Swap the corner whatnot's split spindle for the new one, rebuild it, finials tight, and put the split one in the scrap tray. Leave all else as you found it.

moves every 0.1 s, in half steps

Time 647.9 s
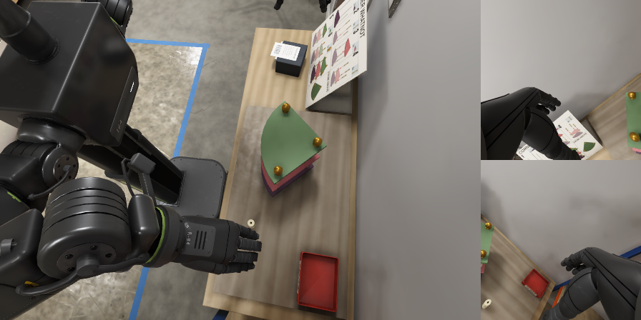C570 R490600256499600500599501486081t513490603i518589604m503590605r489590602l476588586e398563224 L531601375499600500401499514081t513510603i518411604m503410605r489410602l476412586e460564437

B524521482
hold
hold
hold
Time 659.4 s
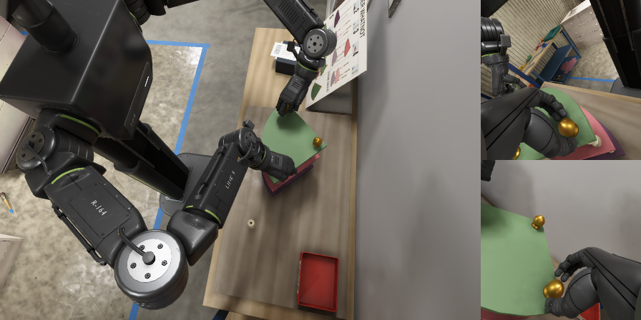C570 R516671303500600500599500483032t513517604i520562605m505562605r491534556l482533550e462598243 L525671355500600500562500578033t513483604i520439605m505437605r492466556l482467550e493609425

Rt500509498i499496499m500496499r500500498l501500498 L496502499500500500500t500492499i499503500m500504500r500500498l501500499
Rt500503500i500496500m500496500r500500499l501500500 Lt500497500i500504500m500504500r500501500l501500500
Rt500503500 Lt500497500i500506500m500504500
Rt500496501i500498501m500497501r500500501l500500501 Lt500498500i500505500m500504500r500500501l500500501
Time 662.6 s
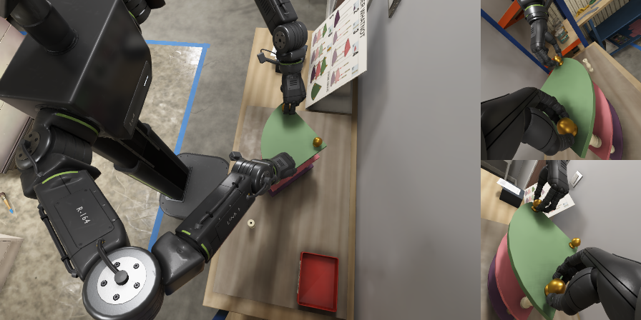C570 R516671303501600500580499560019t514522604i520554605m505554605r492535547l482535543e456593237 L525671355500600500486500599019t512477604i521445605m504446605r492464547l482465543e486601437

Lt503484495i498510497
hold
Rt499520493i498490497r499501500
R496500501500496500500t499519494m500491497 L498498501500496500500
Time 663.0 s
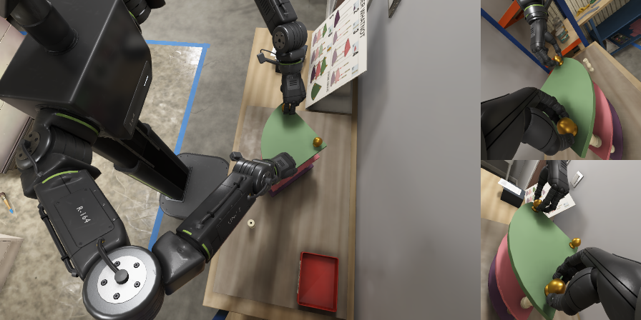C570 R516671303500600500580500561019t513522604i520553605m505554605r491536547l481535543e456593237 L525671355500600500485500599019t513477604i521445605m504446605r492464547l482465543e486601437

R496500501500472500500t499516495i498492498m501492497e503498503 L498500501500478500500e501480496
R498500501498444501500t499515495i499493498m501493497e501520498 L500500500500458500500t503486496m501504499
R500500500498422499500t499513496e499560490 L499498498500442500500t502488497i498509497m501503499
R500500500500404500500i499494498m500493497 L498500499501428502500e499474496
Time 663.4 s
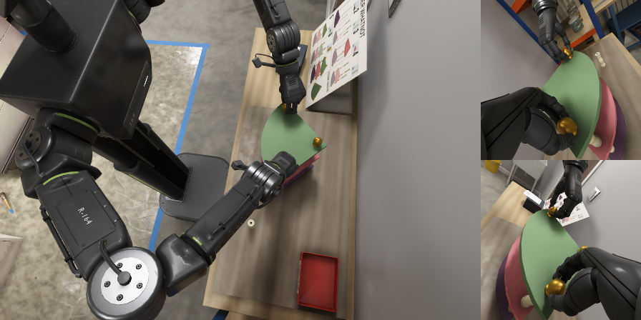C570 R516671303500600498559501581019t512522604i520553605m506554605r491536547l481535543e456595237 L525671355500600500464500593019t513477604i520445605m505446605r492464547l482465543e486596437

R501498502502386499500t500513497m499494498 L497500497501416502500t501489497m500502499e498512507
R499498502502368501500 L499500498500402500500t502489497i498508498
R499498502504356499500t499512497e559560562 L502498499499392498500t504489497
R497498503504374499500m500495498 L502498499499386496500
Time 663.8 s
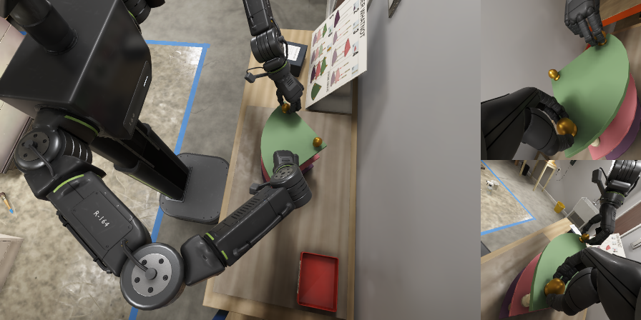C570 R516671303500600498493502600020t514522604i520554605m505553605r491536547l481535543e460608240 L525671355499600501422498563020t512477604i520445605m505445605r492464547l482465543e486599437

R498498501504418499500 L502498499497384497500e527528455
R498498499502484499500t499506498i500497499m500498499 L500498500497404497500
R497500497500554500500t500501500i500501500m499500500e477484471 L498498501499438498500m500501500e520500461
R496500495498606501500t500499500m500501500 L496498499500492500500t502494499i500503499
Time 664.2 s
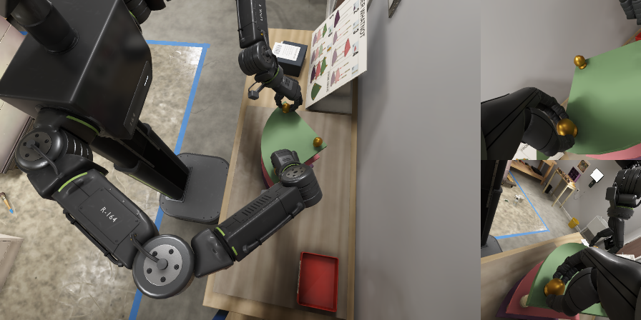C570 R517671304501600500479500598021t514521604i520554605m505554605r491536547l481535543e463610243 L525671355500600499402500521020t512478604i520446605m505446605r492464547l482465543e490602432

R496500495500634500500t500499500i500502500m500502500 L496498501502554499500t500499500i500499500m500500499
R497498497502636499500t500498500i500501500m500502500e461424463 L496498501500596500500t500501500m500499500e475480542
R496496501504622499500t500497500i500502500m500502500 L495500504500608500500t500502500i500499500m500498500
R494496502504606499500t500492500i499507500m500509500r500500501l501498502e492424502 L497498503500604500500t500502500i500498500m500498500
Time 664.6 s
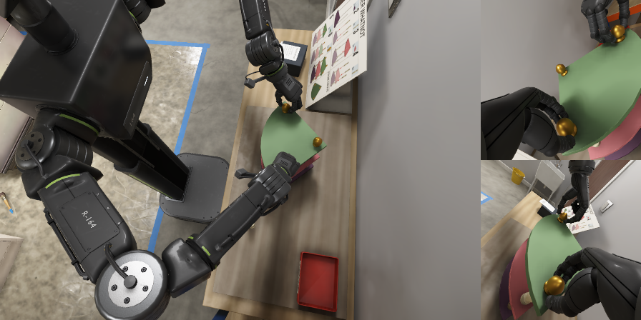C570 R517671303500600498555502584027t513519604i520559605m505557605r491536547l481535543e456599236 L525671355499600501421499561024t512480604i520443605m505444605r492464547l482465543e487599436

R490496503504596499500t500494500i499508500r500498505l500499502e493476498 L497498503498598501500t500503500i500498500m500497500
R493496504504594499500t499496500i500506500r500499504l501498505e493524490 L498496501498596499500t500507500i500492500m500492500r500500502l500500501e498482499
R497496503503596497500i500502500l500499503e501544496 L500496500498594499500t500506500i500491499m500491500r500501503l500502505e500530506
R502496499503602495500t499504500i500496500m500496500r500499505l501499505 L501496498497600497500t500504500r500503504e504578507
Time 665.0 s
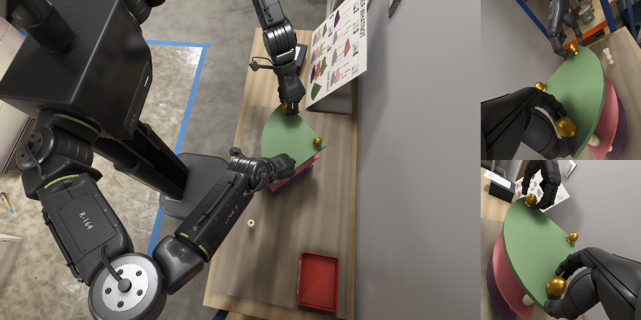C570 R516671303499600499586502551039t513514604i520566605m505565605r491535551l482533547e455598235 L525671356499600501457498590036t512485604i520437605m505437605r492464549l482466544e486596437

R502496501501616496500t500506500i500497500m500497500 L500498500498616499500i500498500m500498500r500502505l500501502
R502496501501620498500t501510499i500496499m500496499r500500501l501500500 L496498501496632501500t500496500i500504500m500504500r500501506l501500503
R501498502501594498500t500504500i500496500m500496500r500500501l500500501 L496498501496644501500e538558429
R500498500t500503500i500495500m500495500 L495496497494638502500t500495500i500505500m500504500
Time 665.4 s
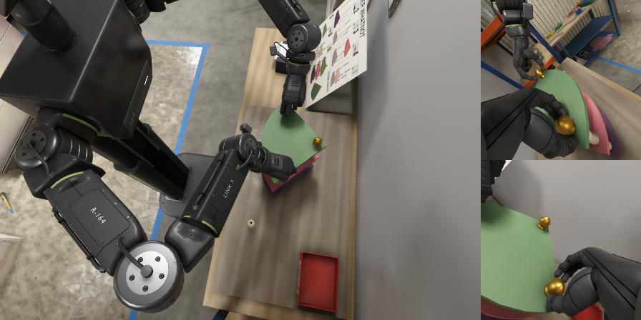C570 R516671303500600500599500489027t513520604i520560605m505560605r491534554l482533549e460603240 L525671356500600502531499595033t512483604i520437605m505438605r492466555l482467549e489609434

R498500499499524498500t500497500 L495496495496602501500t500496500i500504500m500504500l500500501
Rt500498500i500495500m500495500e509494510 L494494493498558501500t500496500i500504500m500504500
Ri500495500m500495500 Lt500496500i500504500m500504500
R496498501i500495500m500495500 Lt500496500i500504500m500504500
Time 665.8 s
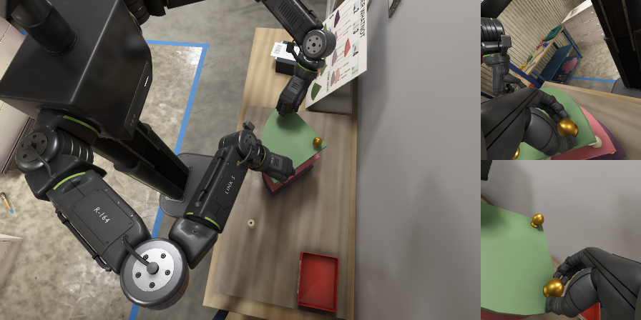C570 R516671303501600500598499483024t513518604i520555606m505554605r491534555l482533550e461604241 L525671355500600500562500579025t512479604i520442605m505442605r492466556l482467550e493611425

Ri500499500m500495500 Lt500501500i500504500m500504500
Ri500499500m500499500 L497500503i500504500m500504500
Rt500505499i500497499m500498499l500500499 Lt500499500i499500500m500499500
Rt501510498i499494498m500496497r500500498l500500498 Lt501494499i499502499m500501499r500500499
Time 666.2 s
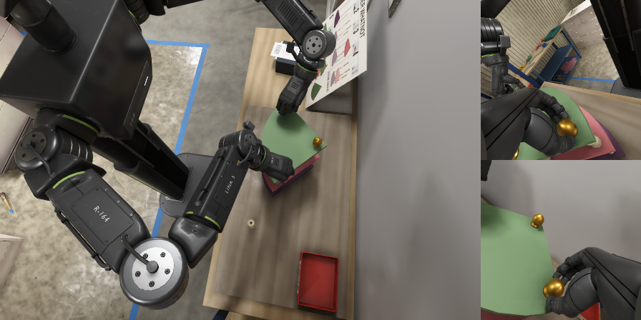C570 R516671303501600500598499483022t513520604i520555606m505553605r491534555l482533550e461603242 L525671355500600500562500578023t512479604i520444605m505444605r492466556l482467550e493611425

Rt501512498i499493498m500494498l501500498 Lt501489498i499503499m500503499r500500497l500500498
R499498502500470500500i499493498m500495498r500500497l501501498 L498498501500472500500t501488497i500505499m500505498l501500498
R499498502500426500500i499493498m500494498l501501498 L498498499500428500500i500506499
R499500502498386501500r500500498 L497498497500388500500m500506498r500500498l501499498e468476571
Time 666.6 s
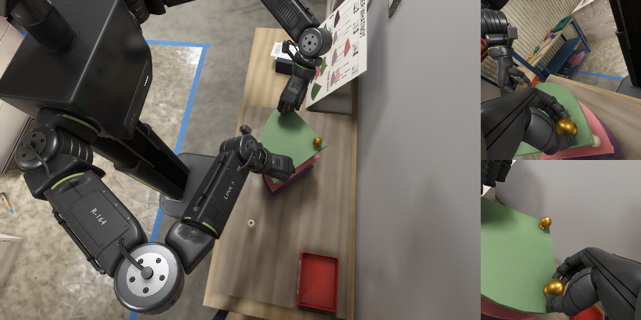C570 R517671303500600500600500504020t513521604i520554605m505552605r491534552l482534547e460603240 L525671355500600501545499589020t512477604i520444605m505445604r492466553l483467548e492611428

R499500502500368500500t501511497m500495498r500500498l500500498e467464472 L497498497499368498500r500500498
R499498504500368500500r500500498l500500498 L497498497498368499500r500500498l500500498
R503498503501380498500 L499496496498378499500t502489497m500503499r500500498l500500498e481436528
R505498503503392497500t501510498r500500498l500500498 L499498496496390501500e489454513
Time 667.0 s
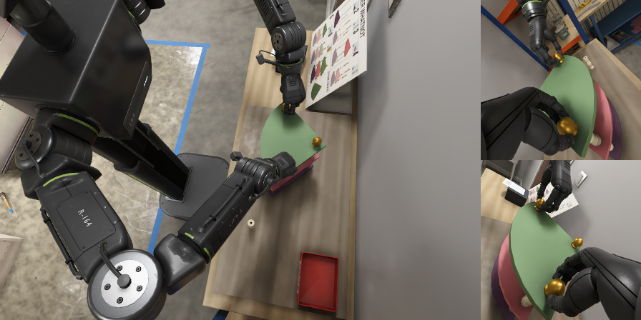C570 R516671303499600498573502568019t512521604i520553605m505552605r491534550l482534545e456596236 L525671355501600502476498597019t512477604i521445605m505446604r492466551l482466545e487602437

R505498503503396497500 L499498496496394501500r500500498l500500498
R501498504502390499500 L497498497496390501500
R497498503502380499500t500512497m500497499r500501498l500501499 L499498496498380499500
R497498503504366499500 L501496496497368497500t505489497m500504499r500499498l500499499
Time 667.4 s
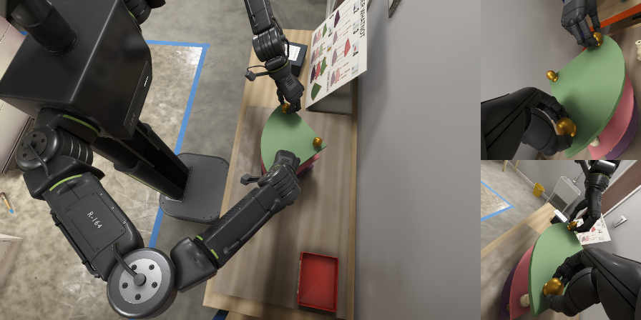C570 R517671304500600498521502598019t515520604i520553605m505551604r492534548l482534544e457604237 L525671355498600501425498566019t510477604i520444605m505445604r492466549l482467544e486600438

R495498504504364501500 L503496497499364496500
R496498501504398501500t497512497r500501499l500501499e550532559 L501496498499396496500e530520450
R496498501502448501500t498509498i499495499m500498499 L501496498499446496500t504491498i499504499m500503499
R496498499501522502500t499503500i500499500m500499500 L498498501499520498500t501496500i500501500m500501500
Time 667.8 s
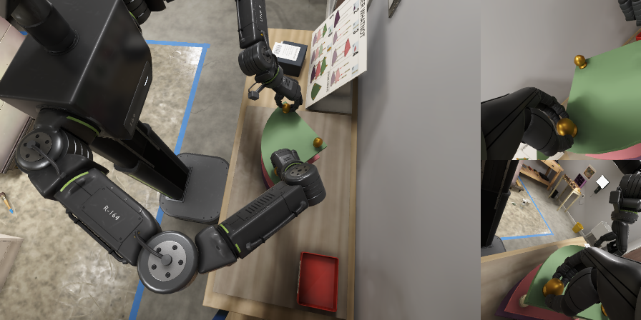C570 R517671304501600500471500596020t515520604i520554605m505551605r492535547l481535543e464611245 L525671355500600500402500521020t511478604i520445605m505446604r492466548l482466543e490604432

R493498498501580502500t500499500i500501500m500501500r500499501l500499501 L496500501500580500500t499500500i500499500m500499500r500500501
R493498498500616500500t500499500i500501500m500501500e446464440 L495500504502616499500t500501500i500498500m500498500e471476545
R495498495500628500500t501498500i500501500m500502500 L495500504500628500500i500497500m500497500
R495498495502624499500t501497500i500502500m500502500 L497498503498622499500t500502500i500497500m500497500
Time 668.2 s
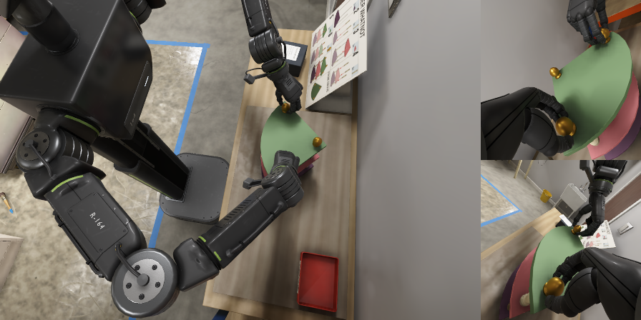C570 R517671303500600498530502595024t515519604i521556606m505554605r492534548l481534544e458606238 L524672356499600502431498572024t510479604i521442605m505442605r492466548l482466543e486601438

R493498498504614499500t500494500i500507500m500507500r500500501l501500501 L501496502498612499500t500505500i500494500m500494500r500500501l500501501
R492496500504604499500t499494500i499510499m500513499r500500503l500500502e488454493 L504494501495604497500t501507500i500492500m500493500r500500503l500500503e504528499
R490498503504608501500t498497500i499509499r500499503l500500503e492504492 L504494499498610499500i500494500m500493500l500501502e508570492
R495498504504624499500t498503500i499501500m500503500r500500505l500499502 L500496500498626499500t502500500i499501500m500499500l501501505
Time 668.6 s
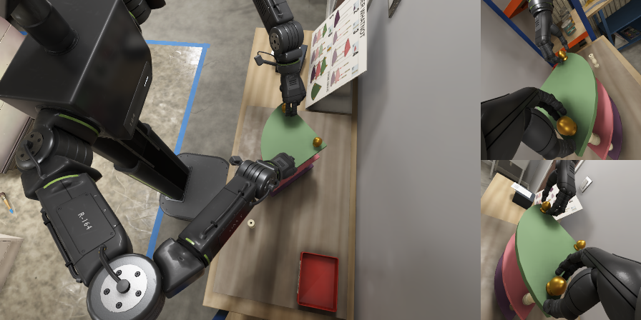C570 R515671303498600498578502562040t514513604i520566605m505566604r492533551l481534546e454598235 L525671356500600502483498599038t511485604i521434605m505434605r492466551l482466546e486602439

R501496502503640497500i500496500m500497501l500500502 L496498499496640501500i499504500m500504500r500500502
R506494500502648493500t499502500i500498500m500498501r500501504l501499504 L495498497494648502500t501499500i500501500m500502500r500501504
R506492498502622493500t500505500i500496500m501497500e546528545 L495496497494622502500t501495500i500504500m500504500l500500502e537530419
R502494499500580494500i500496500m501495500 L495496497496580501500t500496500i500505500m500504500
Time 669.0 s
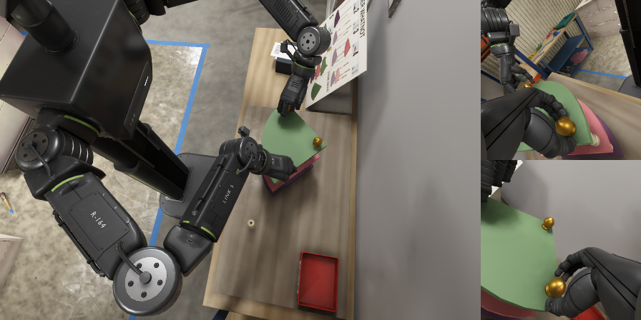C570 R516671303500600501600500494032t513518604i520562605m505562605r492534555l482533550e458605238 L525671356500600500554500584031t513482604i520438605m505438605r492467555l482467550e491613429

hold
Rt500504500i500495500m500495500 Lt500497500i500505500m500504500
Rt500499500i500496500m500495500 Lt500497500i500506500m500504500
Ri500496500m500495500 Lt500497500i500506500m500504500
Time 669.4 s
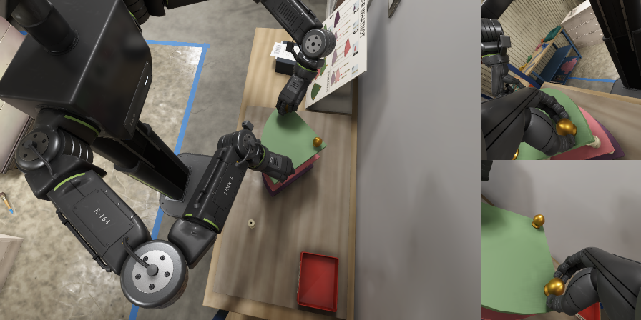C570 R516671303501600500599499483024t513520605i520557605m506556606r492534556l482533550e461606241 L525671356500600500562500578022t513478604i520444606m505443605r492467555l482467550e492613426

Rt500501500i500499500m500499500 Lt500497500i500501500m501500500
Rt500506499i500498499m499498499r500500499l500500499 Li499503499m500501499
Rt501511498i499496499m499496498r500500498l500500498 Lt501493498i499505498m500503498r500499499l500500499
R498500501500490500500t501513497i499495499m499495498 L498500501500490500500t501489497i499508498m500506498r500500497l500500498
